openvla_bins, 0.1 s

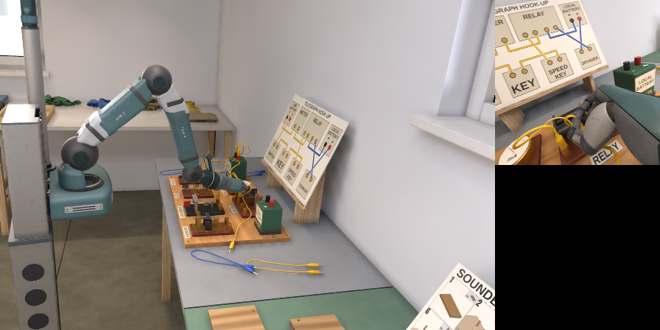R -24 93 1738, 34 27 90, 89 21 -40, 0, tips 18 38 105, 19 51 107, 7 44 68. Base. Camera 755, 7 -94 -33

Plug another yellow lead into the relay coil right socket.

128 128 128 128 128 128 0 128 126 130 128 130 130 128 128 128 128 128 128
